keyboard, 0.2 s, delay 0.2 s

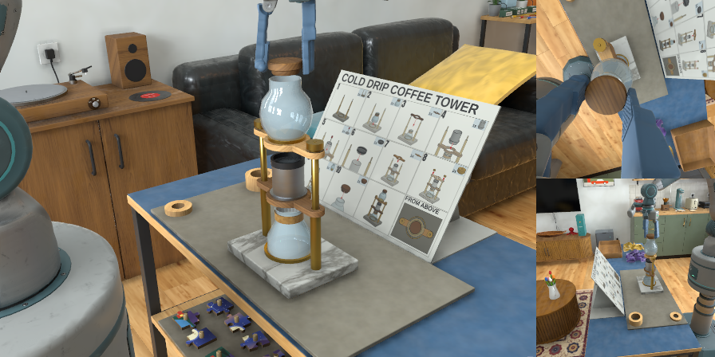R 47 178 869, 1 100 0, 100 -1 -8, 54. Base. Camera 542, -2 39 92, 100 4 0

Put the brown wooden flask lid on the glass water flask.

> f4 x6
